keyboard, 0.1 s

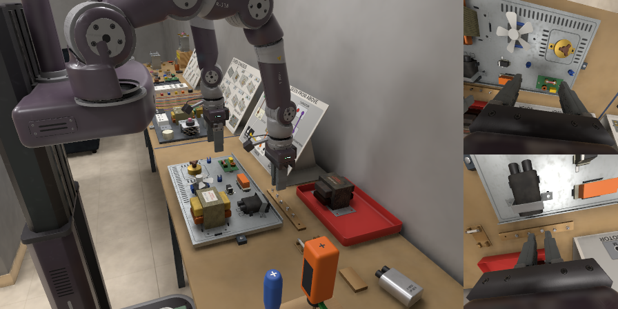R 123 506 811, 2 100 1, -32 0 95, 19. L -66 445 972, 0 100 0, -32 0 95, 75. Base. Camera 568, -1 45 89, 100 3 0

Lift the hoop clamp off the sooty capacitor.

R> a1 r3 s1
